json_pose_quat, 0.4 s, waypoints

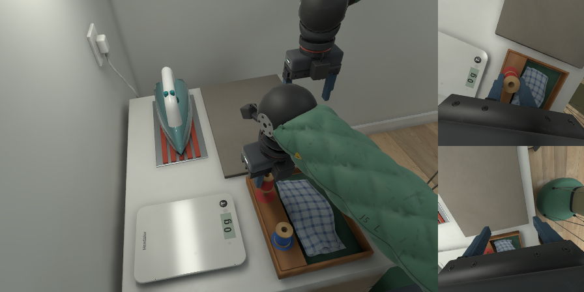R 588 -235 149, 0 0 -100, -100 -1 0, 90. L 733 -66 89, 3 -20 -98, -99 -15 0, 30. Base. Camera 868 286 566, -8 -70 -71, -98 18 -6
{"right": {"position": [0.588, -0.235, 0.149], "rotation": [0.001, 0.709, -0.705, -0.001], "gripper": 0.090}, "left": {"position": [0.733, -0.066, 0.089], "rotation": [0.064, 0.755, -0.648, 0.077], "gripper": 0.030}, "base": [0.000, 0.000, 0.000]}

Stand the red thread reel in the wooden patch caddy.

{"right": {"position": [0.588, -0.235, 0.148]}, "left": {"position": [0.732, -0.066, 0.063], "gripper": 0.024}}
